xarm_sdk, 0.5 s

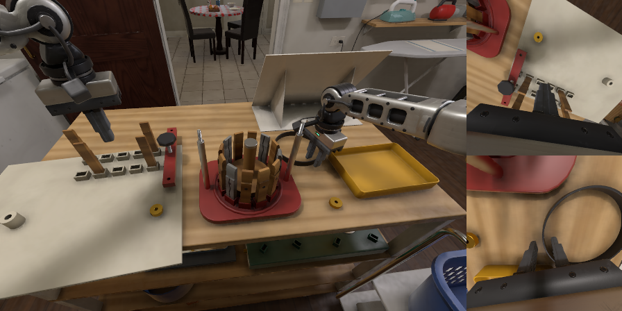R 577 -201 27, 0 0 -100, 88 47 0, 28. L 427 309 201, 0 0 -100, -46 89 0, 0. Base. Head 5 44. Camera 122 8 462, 71 7 -70, 10 -100 0
right.set_servo_cartesian([577.3, -201.5, 26.5, 179.8, -0.1, 117.8])
right.set_gripper_position(218)
left.set_servo_cartesian([426.8, 308.9, 201.0, -180.0, -0.2, -152.4])
left.set_gripper_position(0)
base.move(0.0, 0.0, 0.0)
head.move(5.5, 44.1)

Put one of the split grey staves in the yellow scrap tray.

right.set_servo_cartesian([576.7, -198.7, 141.8, 179.9, -0.1, 119.1])
right.set_gripper_position(273)
left.set_servo_cartesian([426.6, 308.9, 201.1, -180.0, -0.2, -152.4])
left.set_gripper_position(2)
head.move(5.6, 44.1)
